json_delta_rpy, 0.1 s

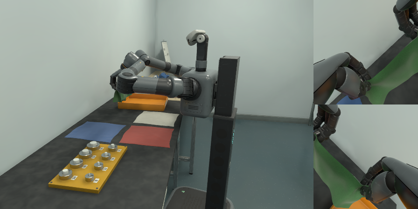R 611 -98 199, 0 -1 -100, 92 39 0, 0, tips 17 42 122, 24 58 125, 6 59 124, -13 53 121. L 571 75 200, 1 0 -100, -100 -9 -1, 0, tips 17 -43 121, 25 -58 124, 6 -58 124, -13 -54 121. Base. Camera -244 1351 523, 37 -88 -28, -92 -39 2

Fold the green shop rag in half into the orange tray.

{"right": {"position": {"x": -3.8, "y": -13.8, "z": -0.1}, "rotation": {"roll": 0.1, "pitch": -0.1, "yaw": 0.5}}, "left": {"position": {"x": -3.8, "y": -14.3, "z": 0.9}, "rotation": {"roll": 0.1, "pitch": 0.0, "yaw": 0.5}}}
